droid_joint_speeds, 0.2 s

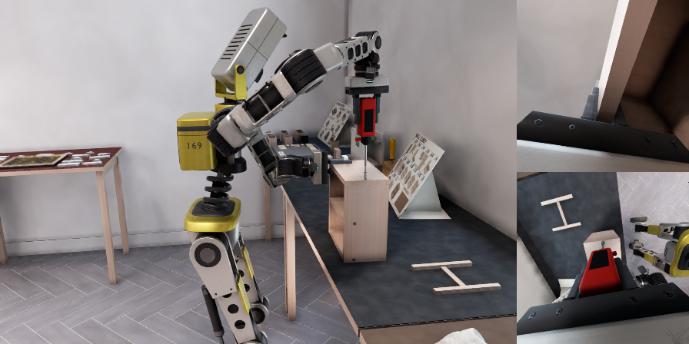R joints 131 32 -105 86 -56 99 134, 437 -146 1239, 1 0 -100, -99 -16 -1, 42. L joints 23 21 -71 128 -57 -88 -23, 419 59 1052, 100 8 0, 0 0 -100, 16. Torso joints 462. Base. Camera 192 -1452 1432, -5 97 -25, 100 4 -3

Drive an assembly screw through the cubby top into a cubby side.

[0.00, 0.02, 0.00, 0.03, -0.01, -0.01, 0.01, 0.71, 0.00, 0.00, 0.00, 0.00, 0.00, 0.00, 0.00, 1.00, 0.000, 0.000, 0.000, 0.00]
